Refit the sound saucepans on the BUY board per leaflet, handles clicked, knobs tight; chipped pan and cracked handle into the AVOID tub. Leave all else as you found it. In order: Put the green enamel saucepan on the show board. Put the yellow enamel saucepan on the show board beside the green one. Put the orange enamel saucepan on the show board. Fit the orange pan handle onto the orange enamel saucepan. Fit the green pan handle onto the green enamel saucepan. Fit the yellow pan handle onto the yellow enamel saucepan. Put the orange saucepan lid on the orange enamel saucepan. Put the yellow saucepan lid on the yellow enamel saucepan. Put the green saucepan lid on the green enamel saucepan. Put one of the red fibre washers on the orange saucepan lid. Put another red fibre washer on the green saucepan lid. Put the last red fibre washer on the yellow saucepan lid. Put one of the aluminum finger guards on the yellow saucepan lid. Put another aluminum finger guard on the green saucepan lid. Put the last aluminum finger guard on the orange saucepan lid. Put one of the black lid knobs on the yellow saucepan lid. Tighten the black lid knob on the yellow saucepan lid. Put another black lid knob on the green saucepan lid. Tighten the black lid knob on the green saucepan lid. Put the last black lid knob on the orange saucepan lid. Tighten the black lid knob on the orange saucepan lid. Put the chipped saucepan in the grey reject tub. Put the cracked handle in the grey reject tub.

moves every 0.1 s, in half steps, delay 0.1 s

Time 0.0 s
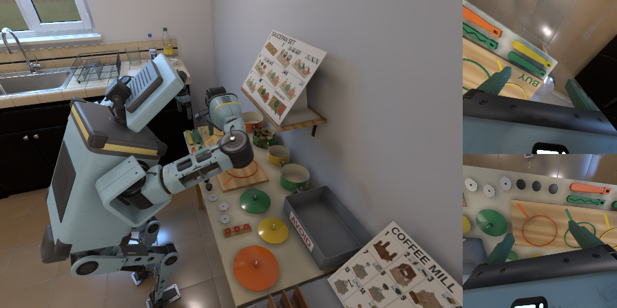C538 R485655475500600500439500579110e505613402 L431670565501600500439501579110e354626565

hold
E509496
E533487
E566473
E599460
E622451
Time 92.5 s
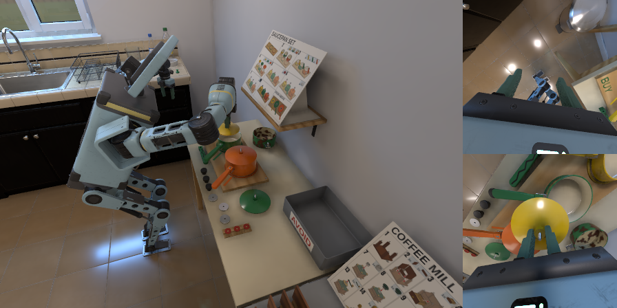C538 R494658516500600499520501598021e474617443 L393669629500600500587500450070e322636648

B502532500
B502530500
B502527500
B502524500
B501522500
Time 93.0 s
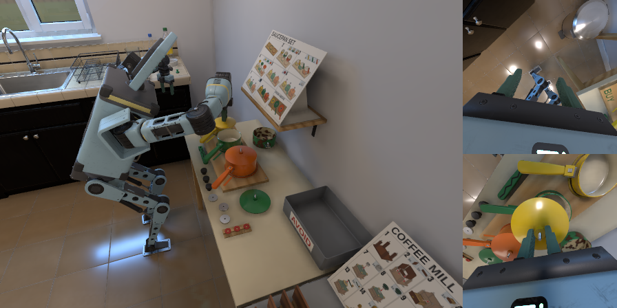C538 R490658533500600499520501598021e470617459 L389669646500600500587500450070e318636663

B501519500
B501515500
B501512500
B501509500
B500505500
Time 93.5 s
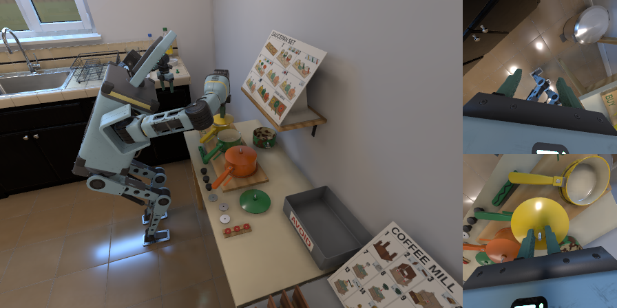C538 R488658540500600499520501598021e468617466 L387669653500600500587500450070e316636671

hold
hold
hold
hold
hold
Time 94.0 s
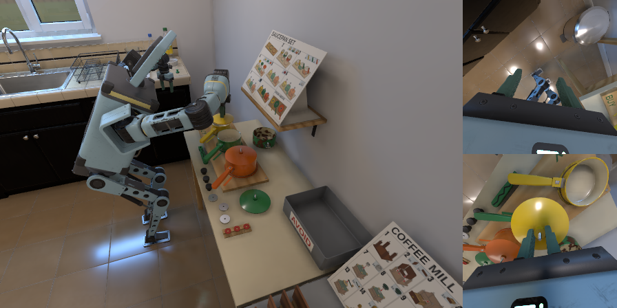C538 R488658540500600500521500598021e468617467 L387669653500600500587500450070e316636671

hold
hold
R499512524
R499528550
R498544578
R499556600
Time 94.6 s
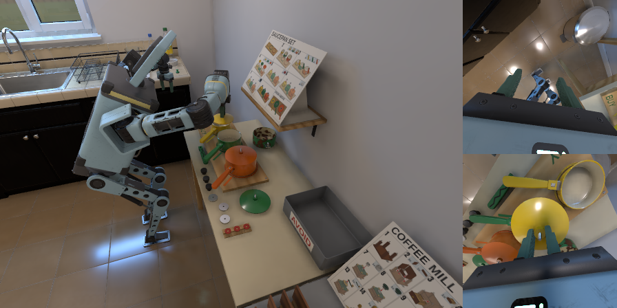C538 R488664550500600499520501598021e469619476 L387669653500600500587500450070e316636671

R497562608
R497560602
R498550574502500498500
R499540540
R502522516
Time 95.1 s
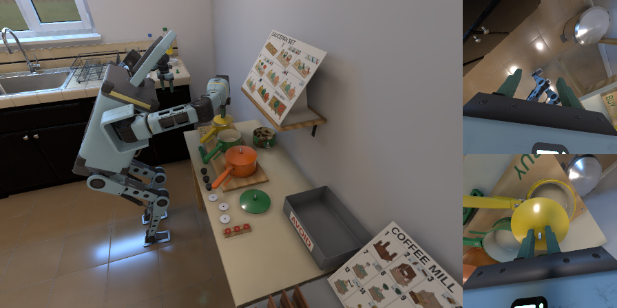C538 R487678572500600500521500598021e467627498 L387669653500600500587500450070e316636671

R502508504
R500502500
hold
hold
hold
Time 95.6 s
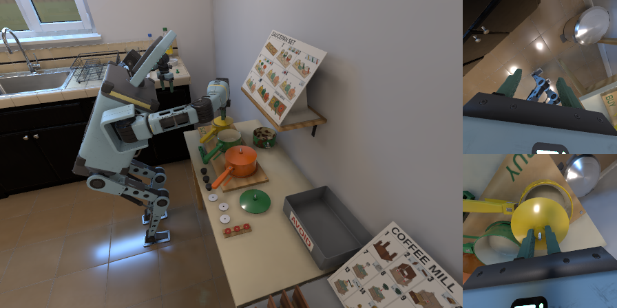C538 R487681573500600500521500598021e467628498 L387669653500600500587500450070e316636671

hold
R481500521
R467504539500500498500
R475510529
R492512510
R500516498
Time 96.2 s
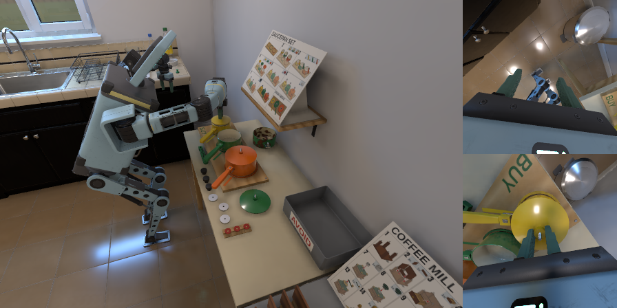C538 R483683578501600500521500598021e466629503 L387669653500600500587500450070e316636671

R500518498
R500512500
hold
hold
R500498500
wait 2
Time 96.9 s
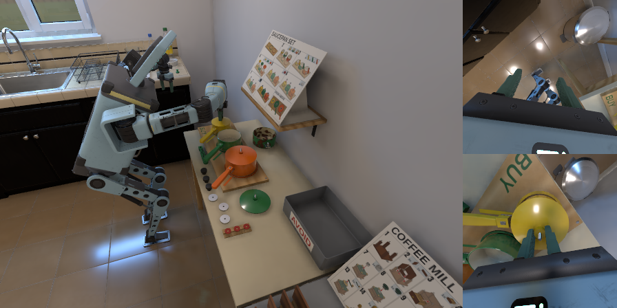C538 R483685578501600500521500598021e466631503 L387669653500600500587500450070e316636671

hold
R500500500500500500515
hold
hold
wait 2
R500482500
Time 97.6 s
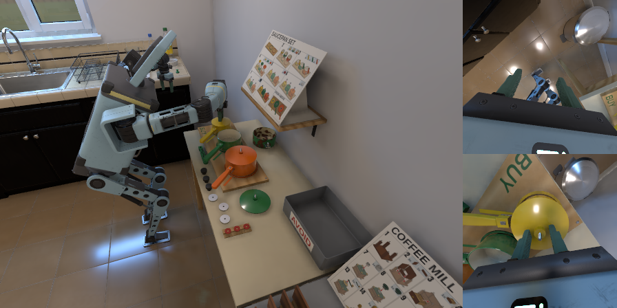C538 R483685578501600500521500598036e466631503 L387669653500600500587500450070e316636671

R500458498
R509444468500504500500
R522444429500508500506
R531456401500510500500
R533470389500512500500
